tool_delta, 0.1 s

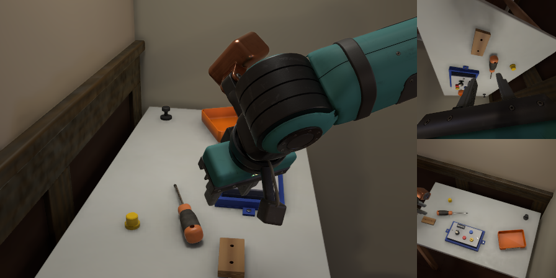R 37 341 561, -20 81 55, -90 7 -43, 43. Camera 470, 1 42 91, 100 -3 0

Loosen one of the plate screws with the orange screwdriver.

R495501505500499502500
